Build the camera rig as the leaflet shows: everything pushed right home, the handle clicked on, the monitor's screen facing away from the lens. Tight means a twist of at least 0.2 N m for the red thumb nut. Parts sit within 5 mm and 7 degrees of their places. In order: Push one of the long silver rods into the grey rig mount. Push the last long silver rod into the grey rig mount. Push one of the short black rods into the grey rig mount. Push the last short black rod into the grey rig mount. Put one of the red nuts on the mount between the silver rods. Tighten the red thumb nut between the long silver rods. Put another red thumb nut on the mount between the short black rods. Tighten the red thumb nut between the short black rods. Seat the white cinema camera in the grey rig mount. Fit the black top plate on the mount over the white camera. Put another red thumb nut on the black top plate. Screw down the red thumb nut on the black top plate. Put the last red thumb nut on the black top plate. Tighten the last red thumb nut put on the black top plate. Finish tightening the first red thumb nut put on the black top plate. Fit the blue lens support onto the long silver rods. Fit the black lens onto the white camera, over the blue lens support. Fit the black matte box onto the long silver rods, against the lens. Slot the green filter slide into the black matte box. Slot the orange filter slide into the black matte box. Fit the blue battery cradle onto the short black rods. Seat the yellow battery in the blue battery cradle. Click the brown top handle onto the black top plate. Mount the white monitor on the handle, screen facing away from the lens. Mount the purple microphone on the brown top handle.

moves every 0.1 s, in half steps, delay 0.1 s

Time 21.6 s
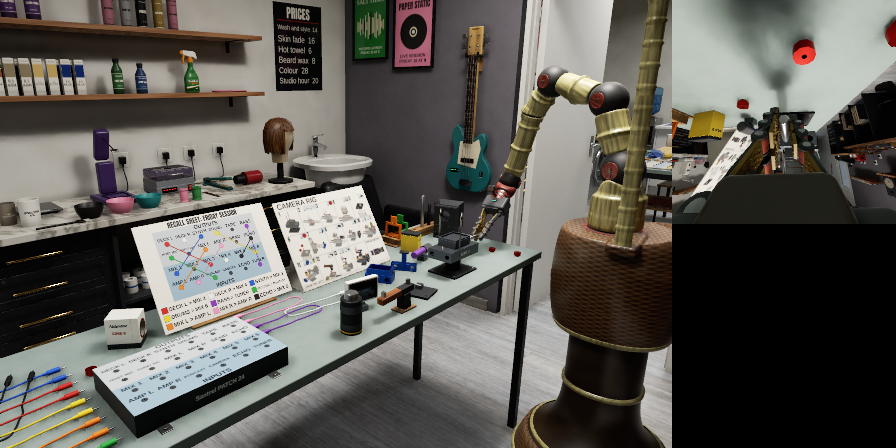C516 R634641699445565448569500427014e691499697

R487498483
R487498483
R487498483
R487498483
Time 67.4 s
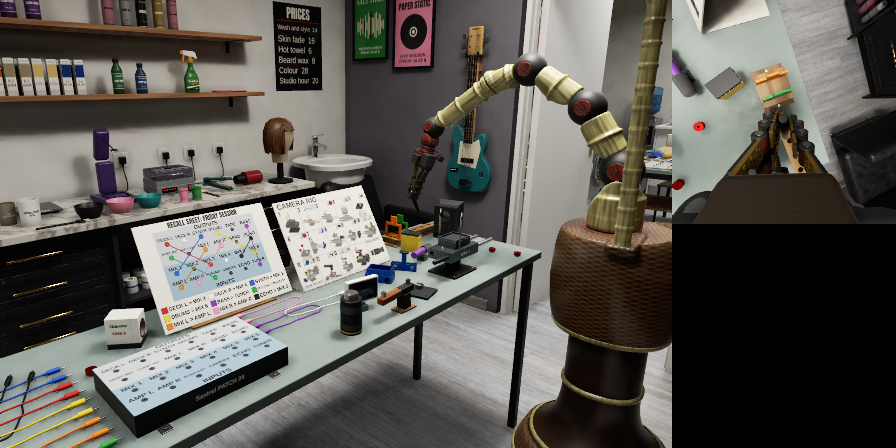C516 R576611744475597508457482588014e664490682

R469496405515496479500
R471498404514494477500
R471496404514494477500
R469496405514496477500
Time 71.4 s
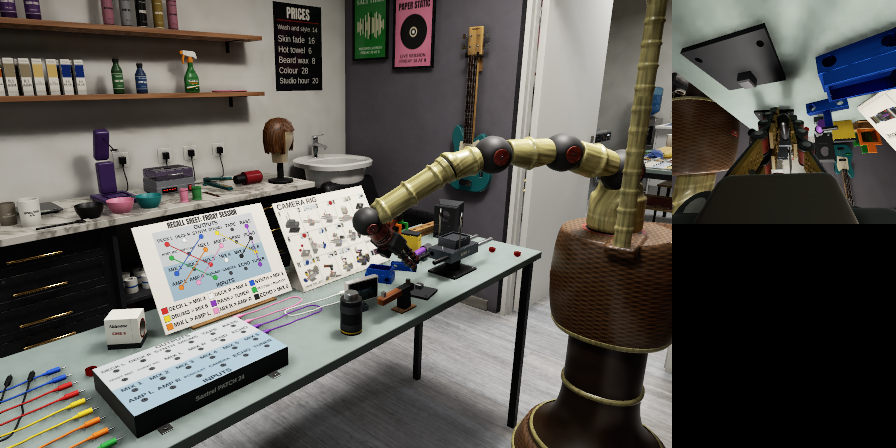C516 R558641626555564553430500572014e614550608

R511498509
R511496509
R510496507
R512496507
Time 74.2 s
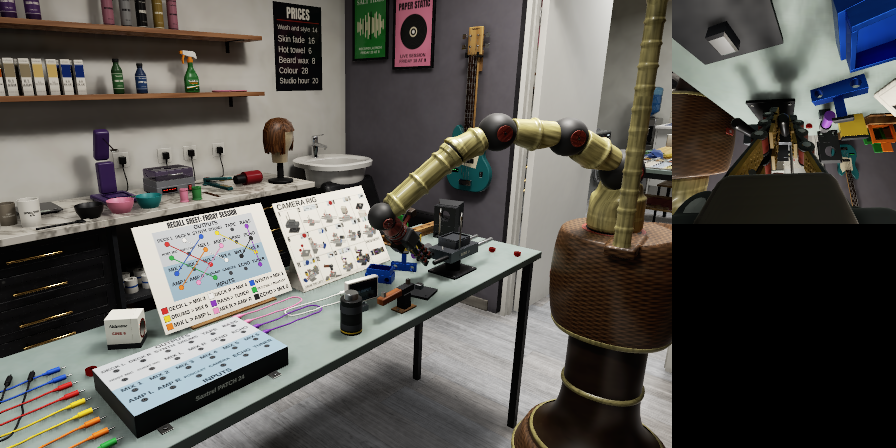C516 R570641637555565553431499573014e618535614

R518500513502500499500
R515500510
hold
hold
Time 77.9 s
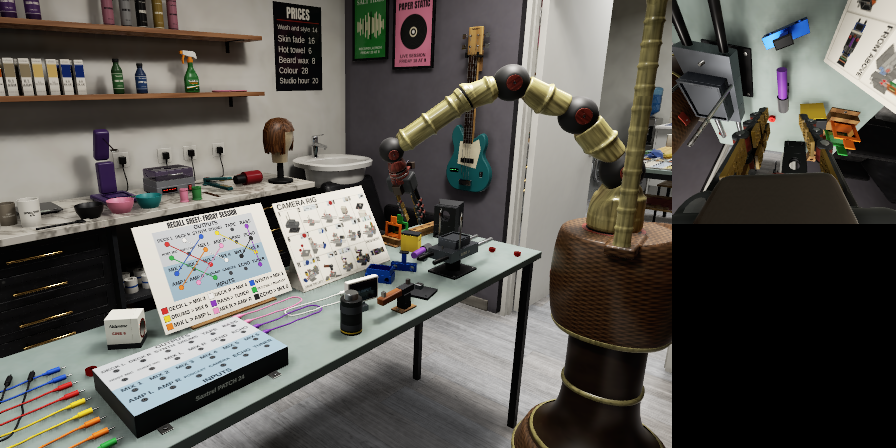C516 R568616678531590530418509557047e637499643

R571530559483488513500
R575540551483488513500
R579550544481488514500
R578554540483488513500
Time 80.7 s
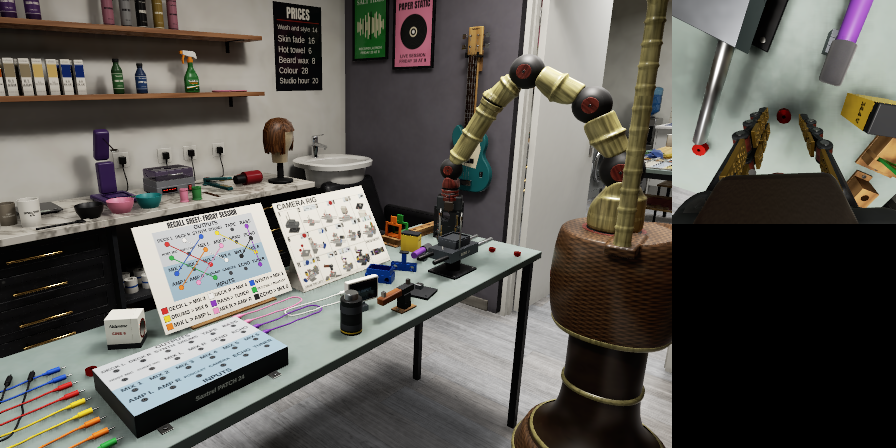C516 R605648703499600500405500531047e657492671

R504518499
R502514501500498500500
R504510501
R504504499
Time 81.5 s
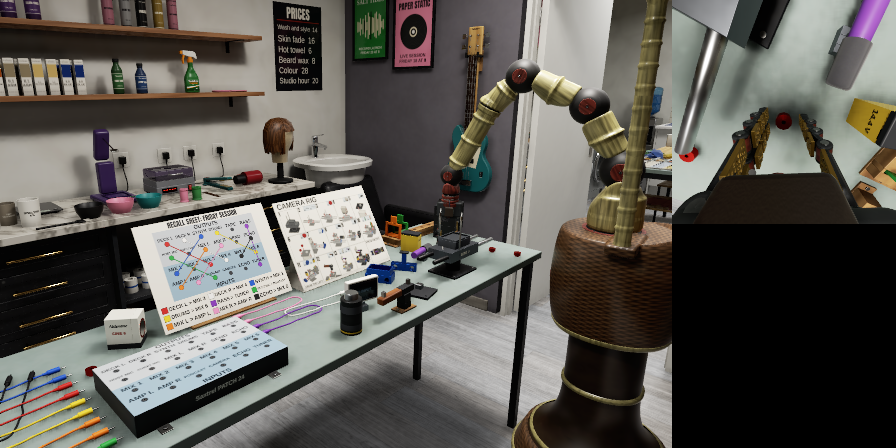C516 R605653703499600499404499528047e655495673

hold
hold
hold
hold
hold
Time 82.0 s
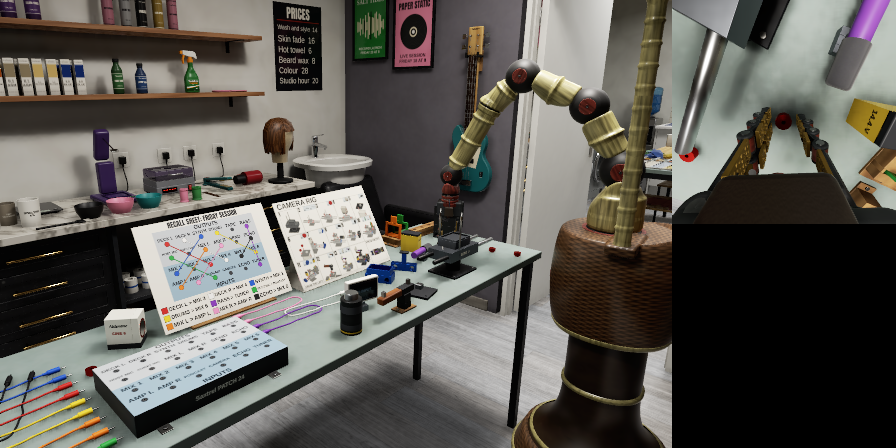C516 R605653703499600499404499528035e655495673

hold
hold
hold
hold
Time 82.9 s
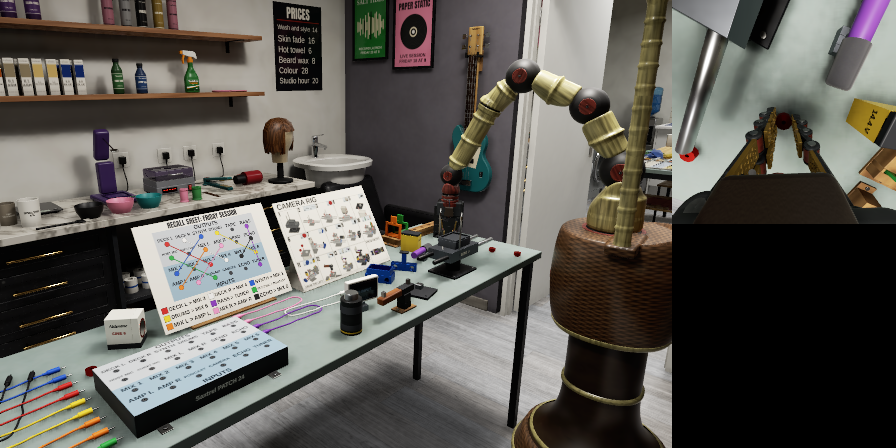C516 R605653703499600499404499528023e655495673

R502450493500504500500
R503428489500506500500
R507418479500508500500
R510416464500512500500
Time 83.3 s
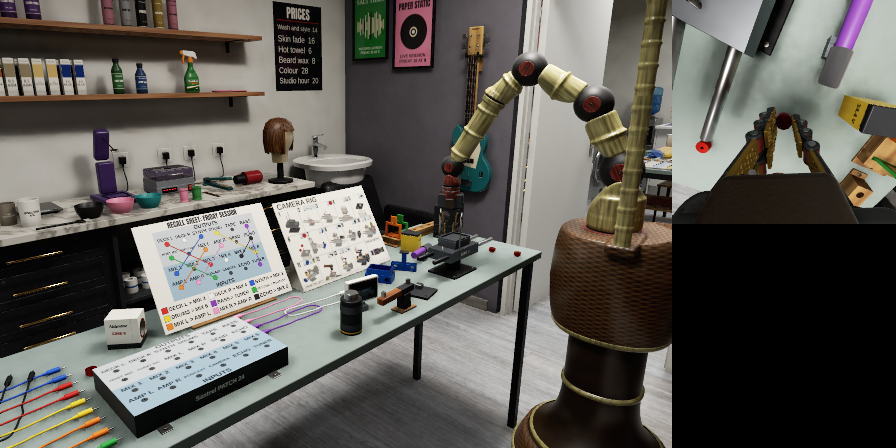C516 R605643702499600500405499531023e660488669

R512422447498514499500
R513436430498514499500
R514450419499514498500
R517458414499514498500
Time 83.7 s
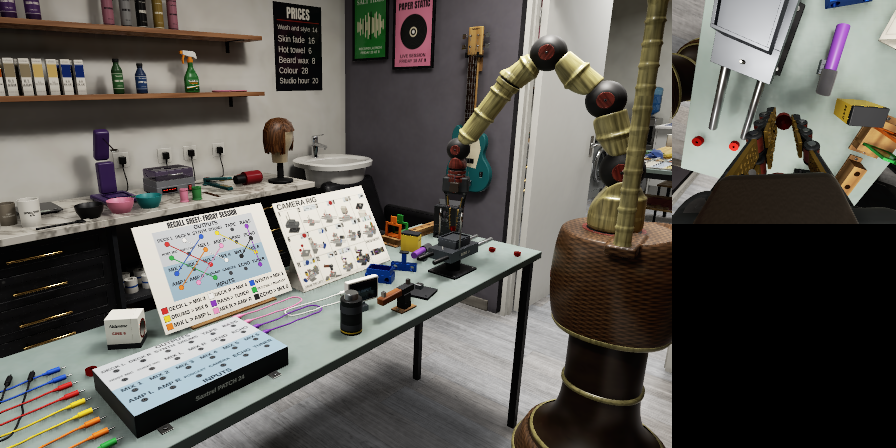C516 R607626691499600500408499540023e670477658

R517464414498512501500
R515474427498512501500
R513484442498510499500
R508498462498508499500
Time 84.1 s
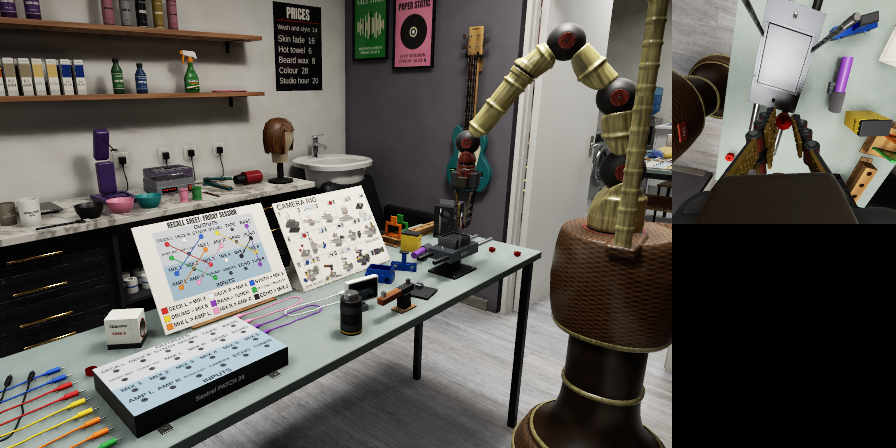C516 R611619672499600501413499549023e678470646

R506508477498508501500
R504510491
R501510498500502500500
hold
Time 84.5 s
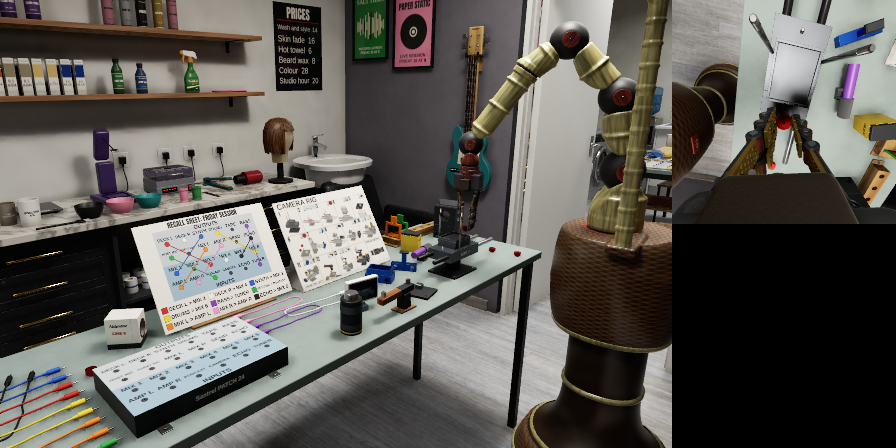C516 R611620667499600500415499553023e677470645

hold
hold
hold
R504500501
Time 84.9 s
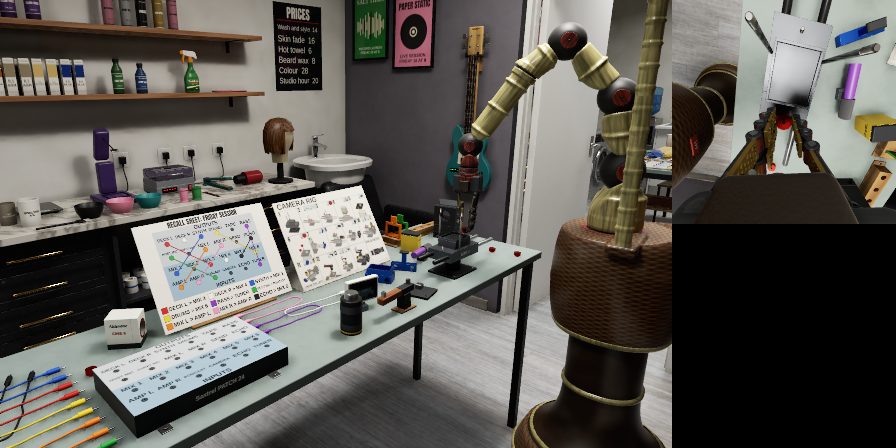C516 R611621667499600500415500553023e676471646

R502504501
R502508499
R502508499
R502508499501500502500
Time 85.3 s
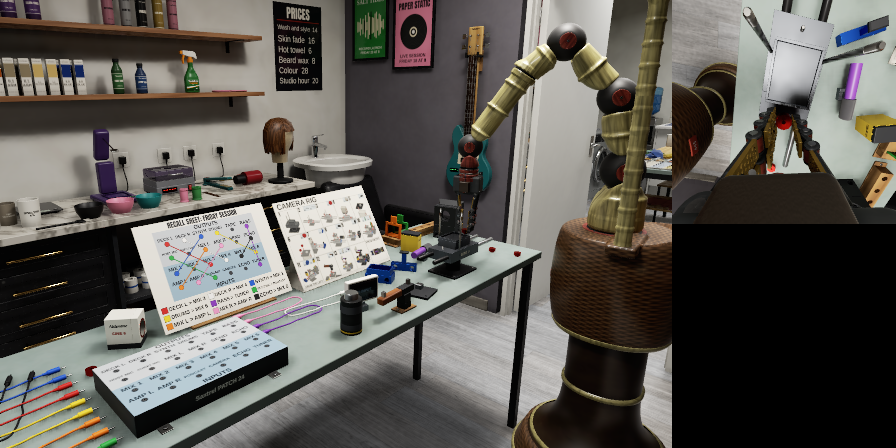C516 R611623667499600500415500553023e675472646

R502508501
R504508501
R502506501
R502504501
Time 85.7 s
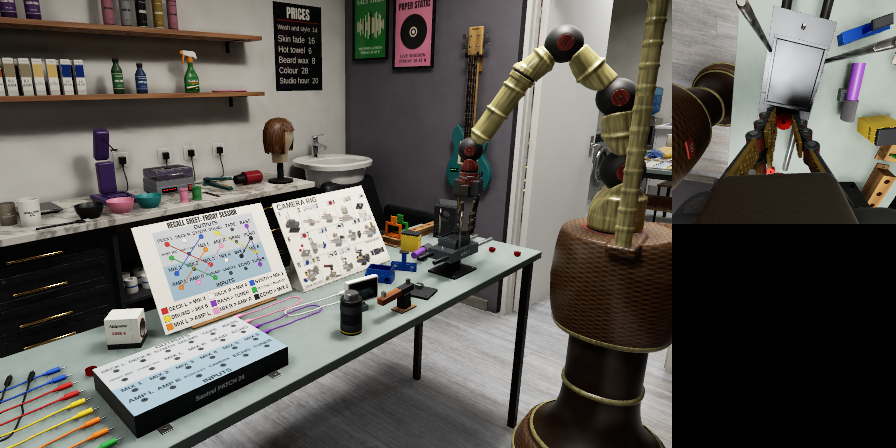C516 R611625667499600500415499553023e674473647

R502502501
R506500498
hold
R503500497
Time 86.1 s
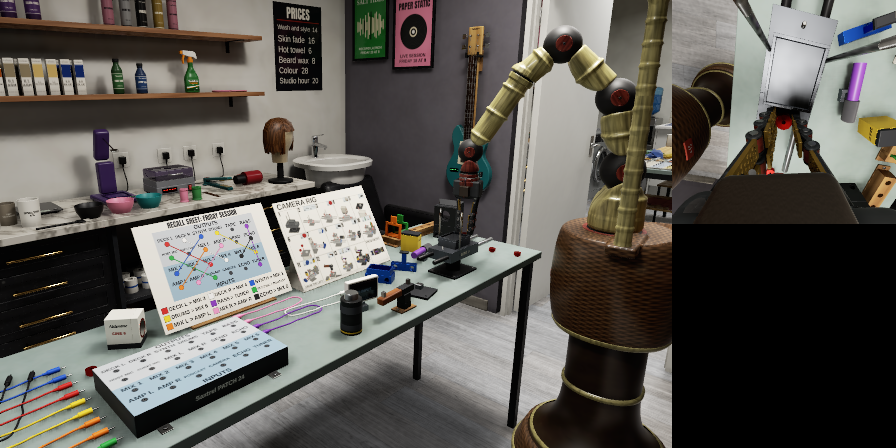C516 R611626667499600500415499553023e673473647

R501500498
R500500500
hold
R503498503
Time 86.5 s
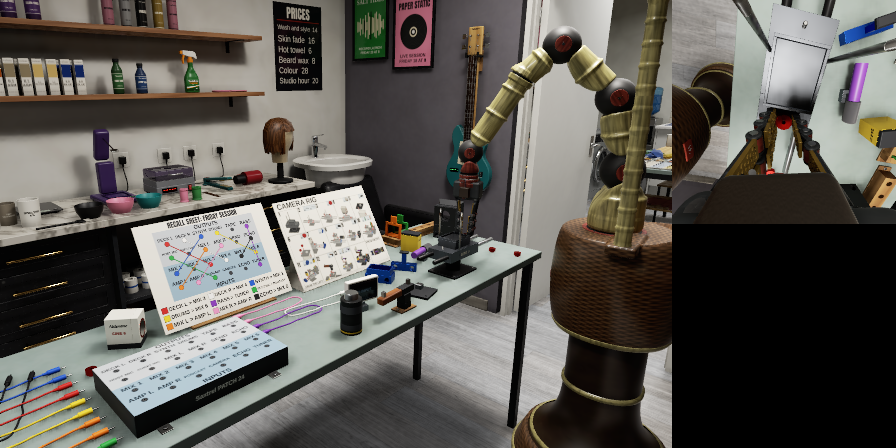C516 R611627667499600500415499553023e672473647

R504502501
R504506501
R502506499
hold
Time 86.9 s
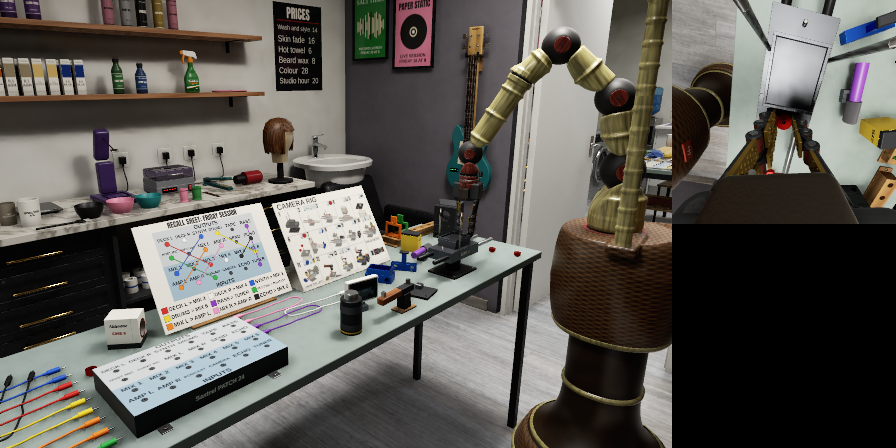C516 R611628667499600500415499553023e672474647

hold
R502498501
hold
hold
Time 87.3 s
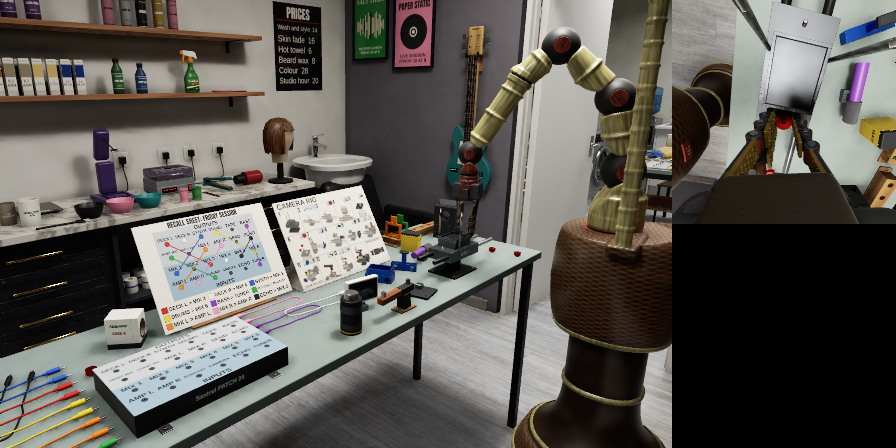C516 R611628667499600500415499553023e672474647

hold
R502496501
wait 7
R502496501500500500510
R502496501500500500506
hold
hold
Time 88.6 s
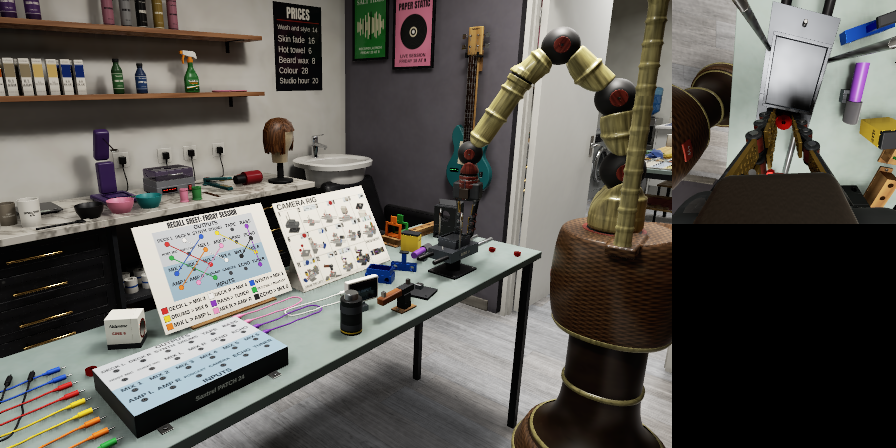C516 R611628667499600500415499553023e672474647

hold
R504498499
R506498498
R517500508
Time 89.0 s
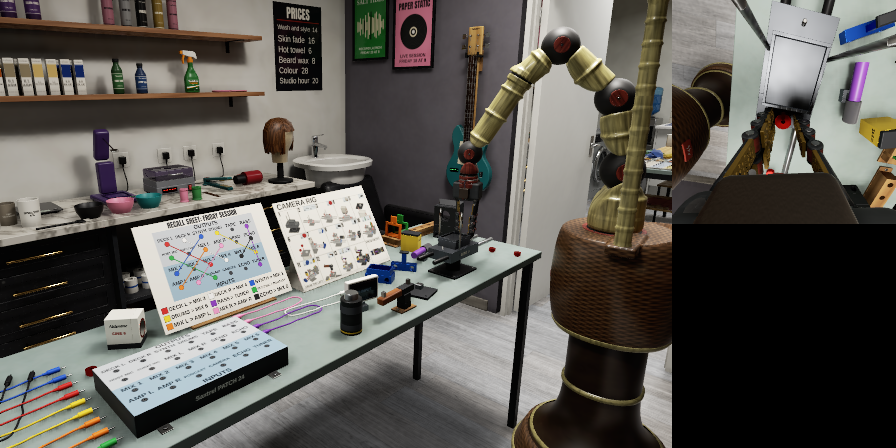C516 R611628667499600500416499553029e672474647

R526504518
R516504527
R503502526
R483498499
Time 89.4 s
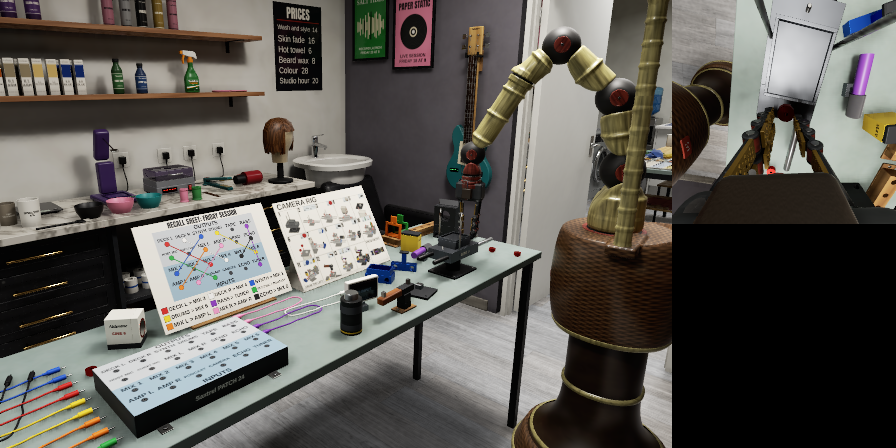C516 R614629671499600500415499553029e673474649

R474496466
R483496463
R504496478
R524496504
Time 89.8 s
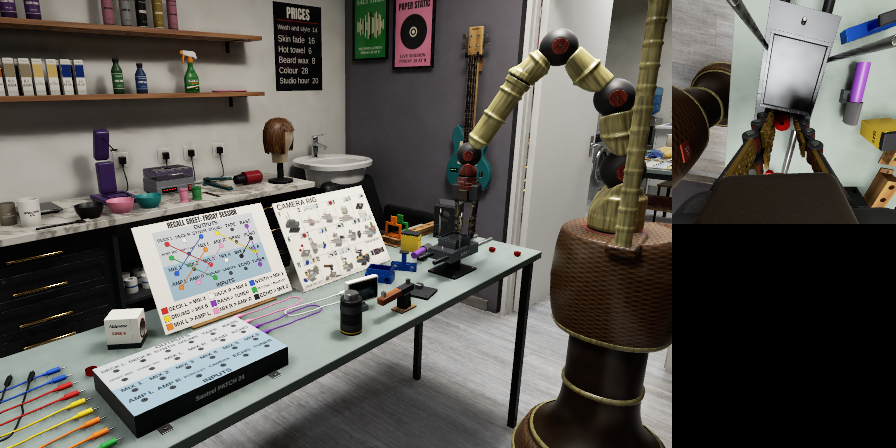C516 R611629667499600500415500553029e670475647

R529494527
R520496534
R504496530
R481496499
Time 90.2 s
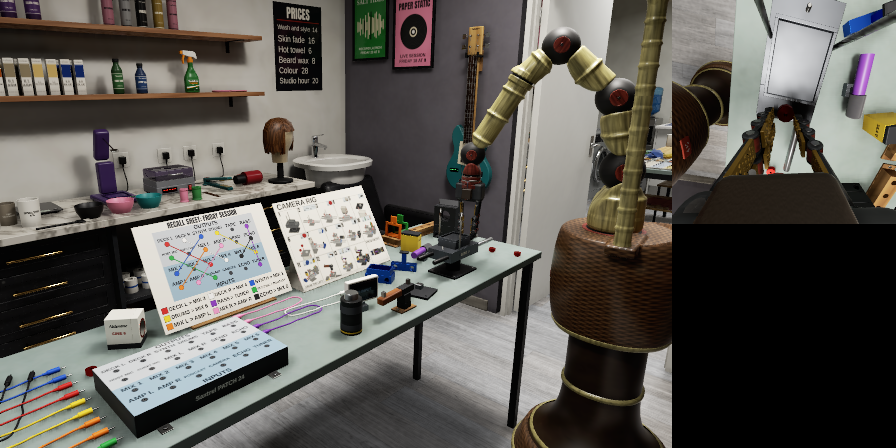C516 R614629671499600500415499553029e673474649

R472498466
R483498461
R504496478
R524496504
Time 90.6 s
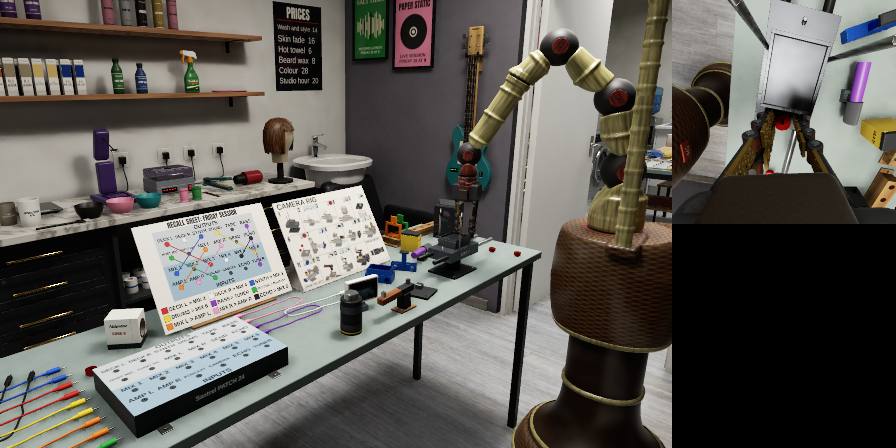C516 R610629667499600500415499553029e671475647

R528496525
R520498534
R504498530
R481496499
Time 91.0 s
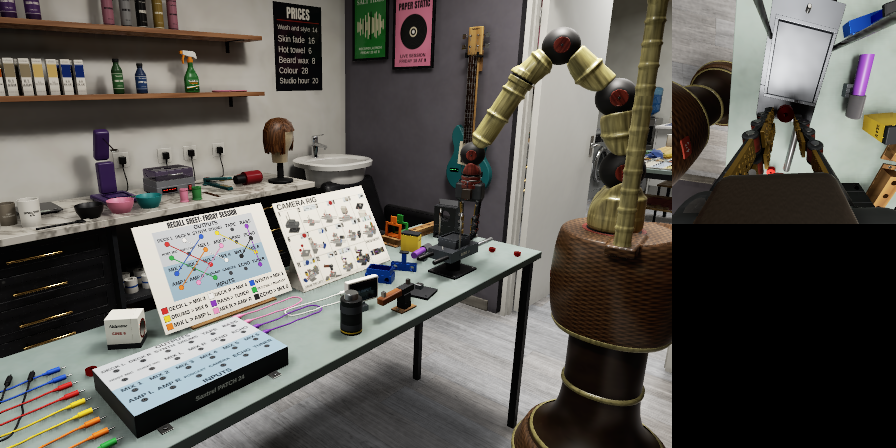C516 R614629671499600500415499553029e673474649

R474498466
R483496463
R504496478
R524496504
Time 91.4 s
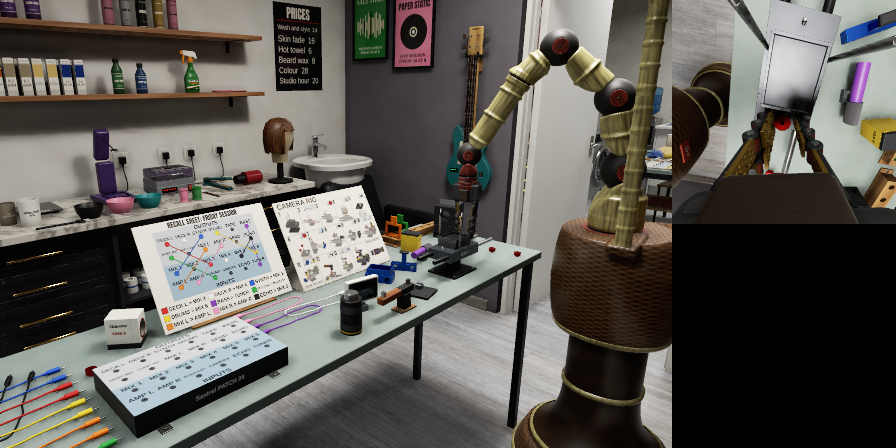C516 R610629667499600500415499553029e671475647

R528496525
R520496534
R504498530
R484496501
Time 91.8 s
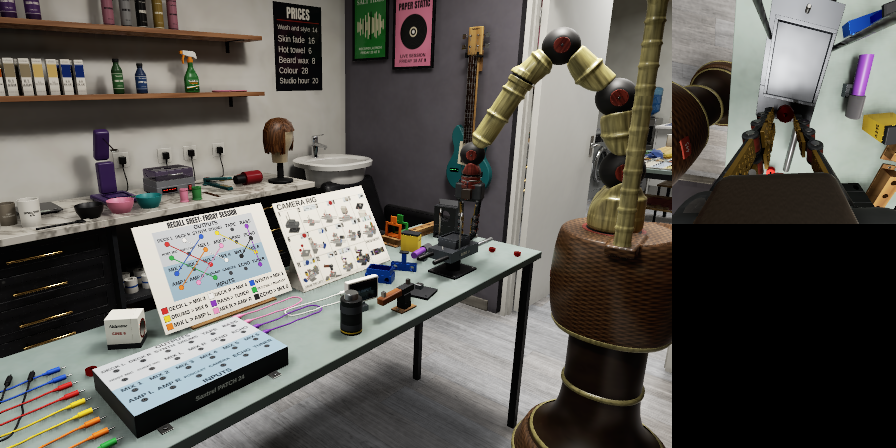C516 R614629671499600500415499553029e673474649

R474498466
R483496461
R504496478
R522496504
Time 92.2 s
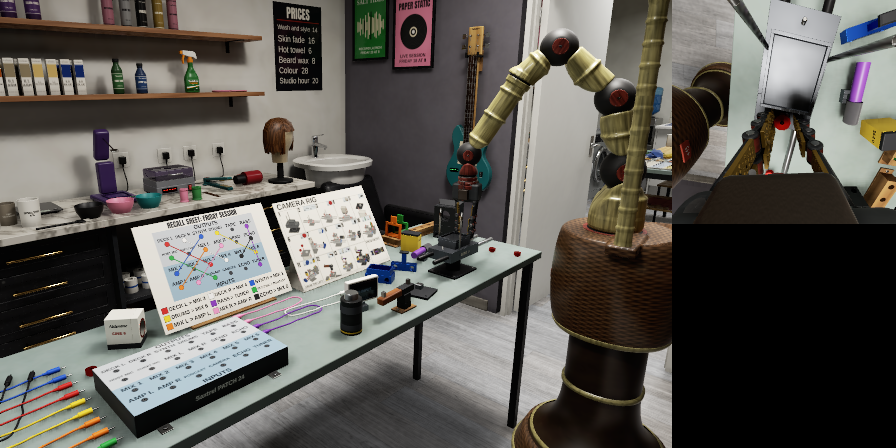C516 R611629667500600500415500553029e671475647

R529496527
R520498534
R504498530
R481496499
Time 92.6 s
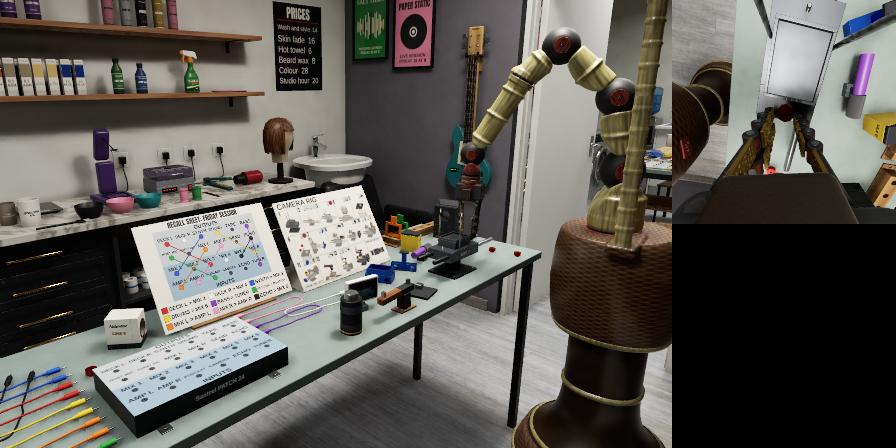C516 R614629672499600500415499553029e673474650

R472496466
R483496463
R504496478
R524496504
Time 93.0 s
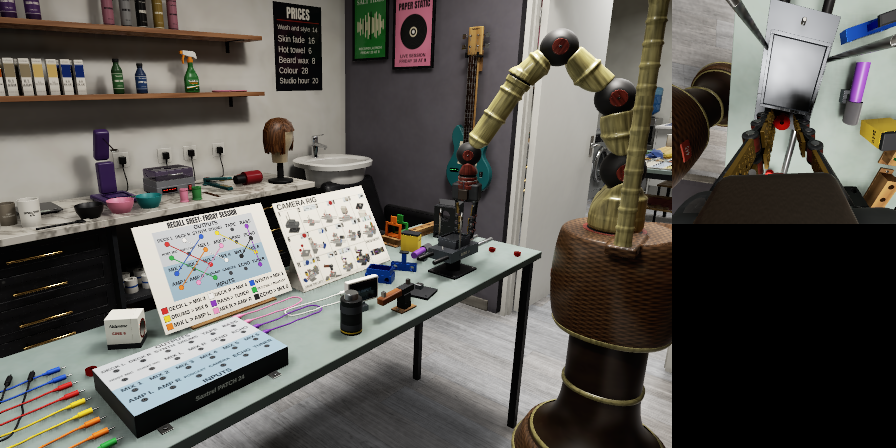C516 R610629667500600500415500553029e671475647

R529496527
R520498534
R504498530
R481496499
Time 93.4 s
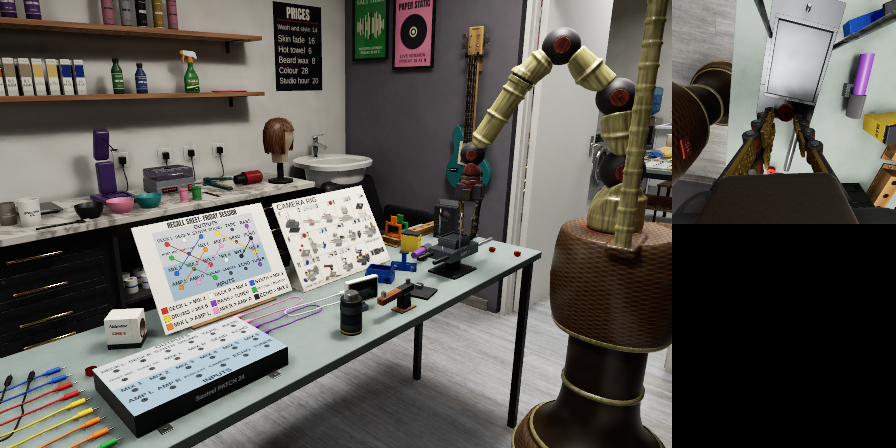C516 R614629671499600500415499553029e673474649

R472496466
R483496461
R504496478
R524496504
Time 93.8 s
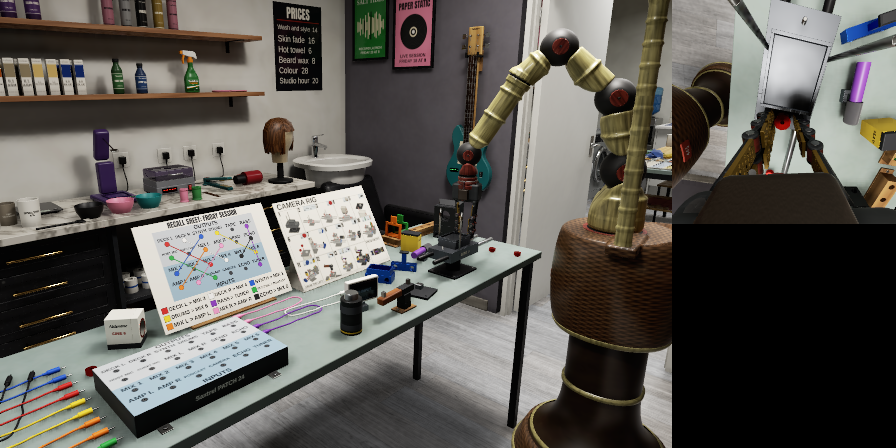C516 R610629667499600500415500553029e671475647

R529496527
R518496534
R504498530
R483496499
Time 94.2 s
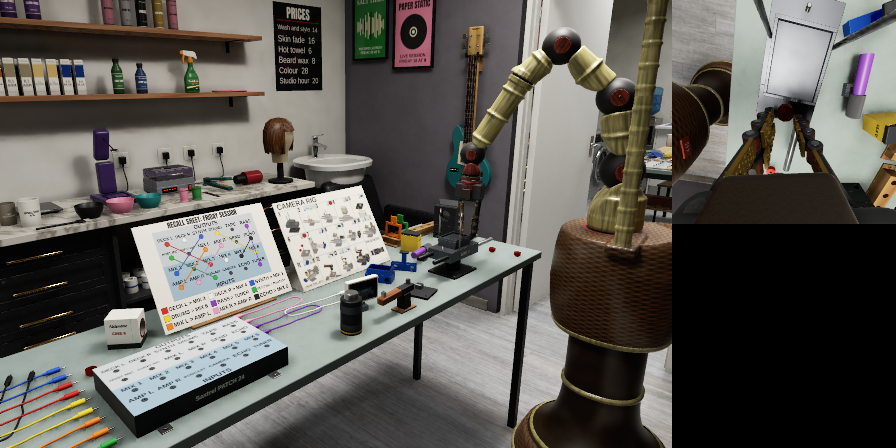C516 R614629671499600500415499553029e673474649

R472498466
R483496461
R504496478
R522496504
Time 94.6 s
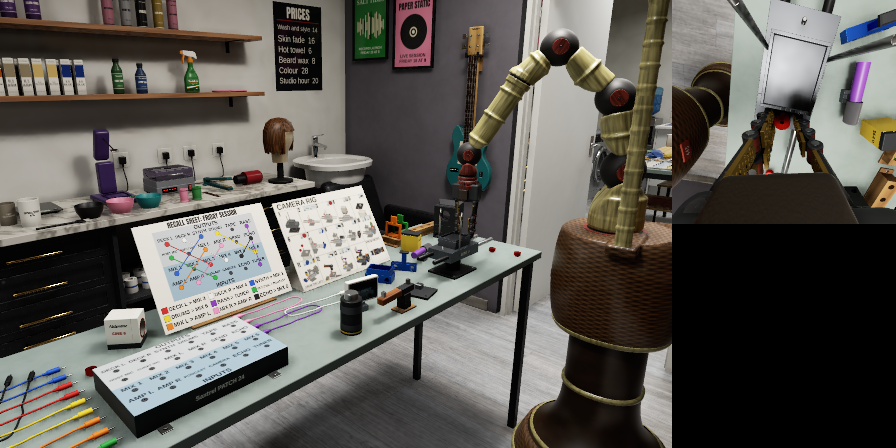C516 R611629667500600500415500553029e671475647

R529496527
R520498534
R504498530
R481496499
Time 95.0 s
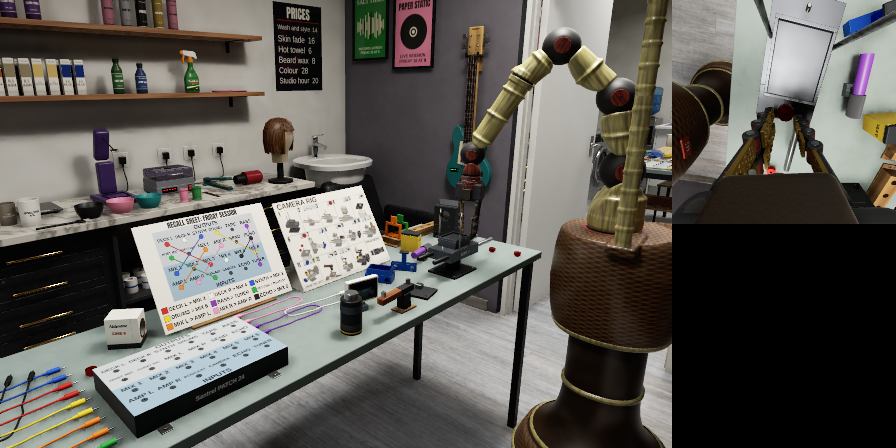C516 R614629671499600500415499553029e673474649

R470496467
R472496468
hold
hold
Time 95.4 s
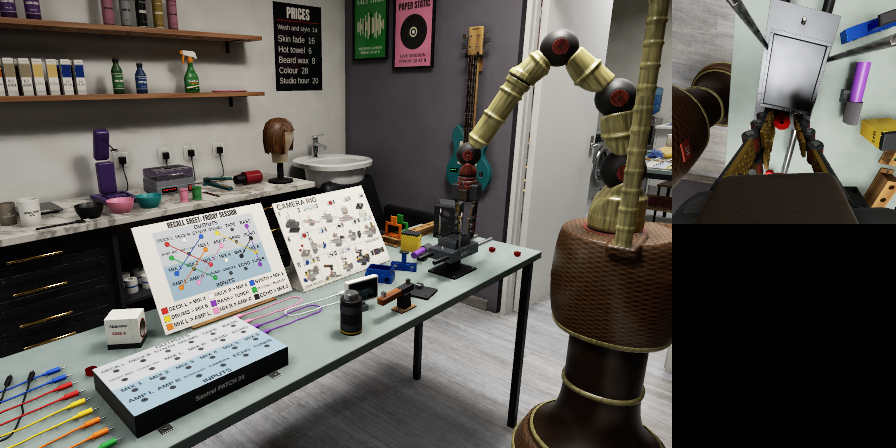C516 R610629667500600500415500553030e670475647

hold
R507494496
R517494493
R525496507
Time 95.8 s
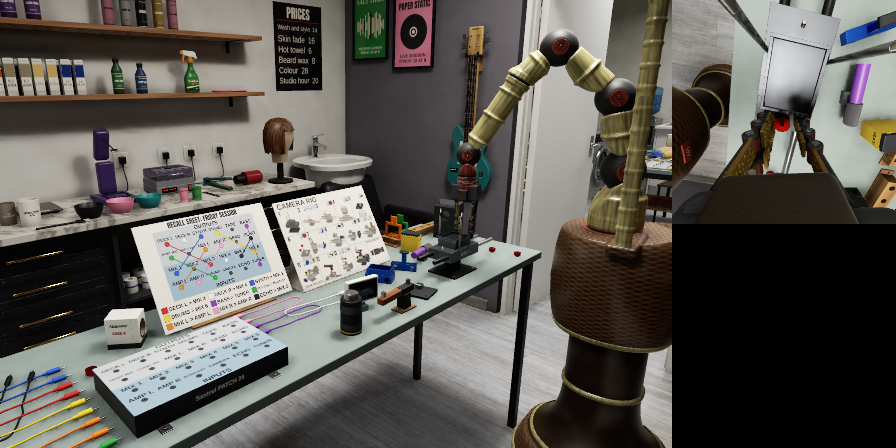C516 R610629667499600500416500554029e671475647

R526496526
R516498533
R501498527
R482498495
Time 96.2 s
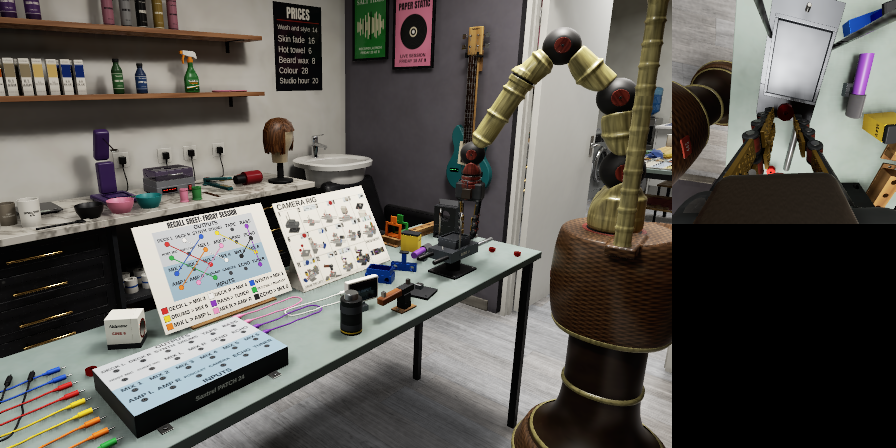C516 R614629671499600500415499553029e673474649

R472496466
R484496465
R505496482
R524496506
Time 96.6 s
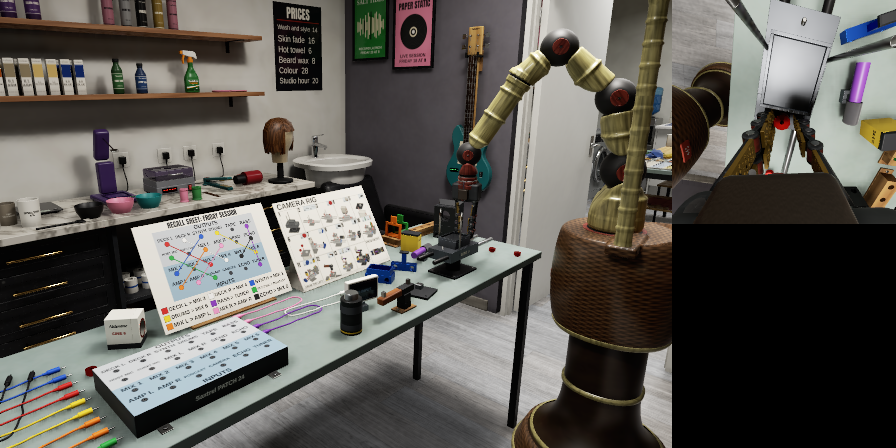C516 R610629667499600500415500553029e671475647

R527494528
R516496535
R502496529
R482496495
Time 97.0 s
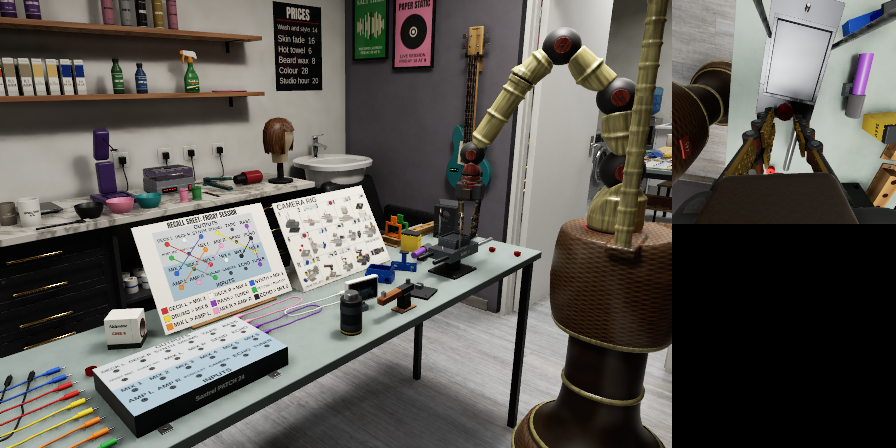C516 R614629671499600500415499553029e673474649

R471498465
R483496463
R507496481
R523496508
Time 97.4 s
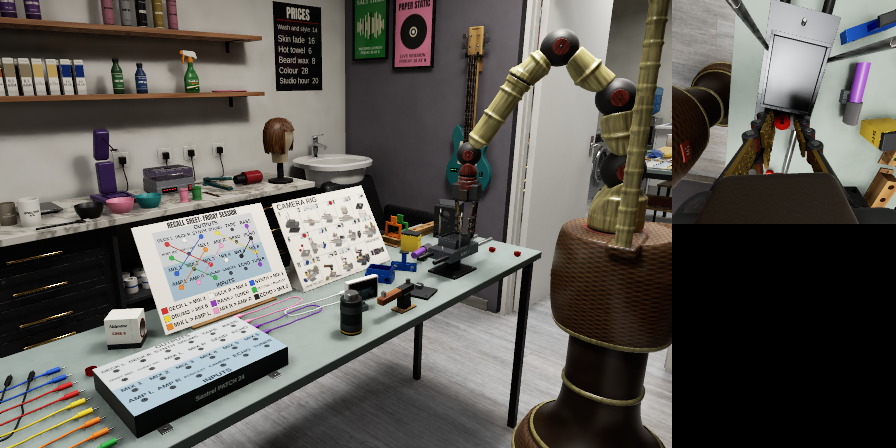C516 R610629667500600500415500553029e671475647

R527496528
R516496535
R501496527
R480498495
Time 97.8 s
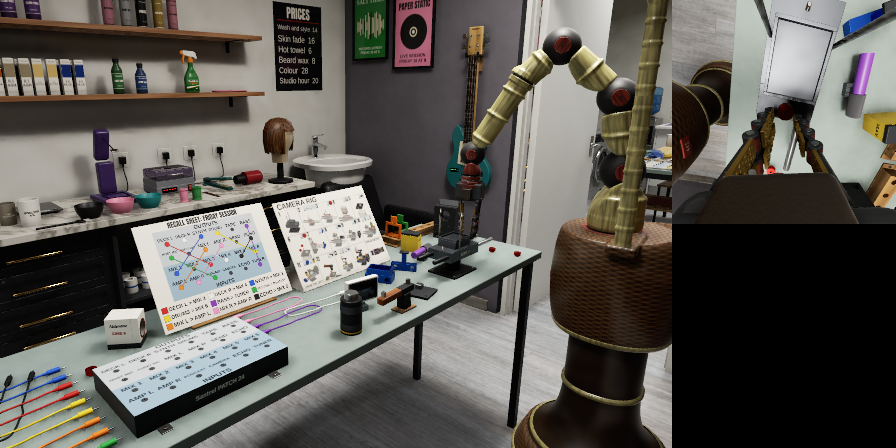C516 R614629671499600500415499553029e673474649

R471498465
R483496463
R507496479
R525496507
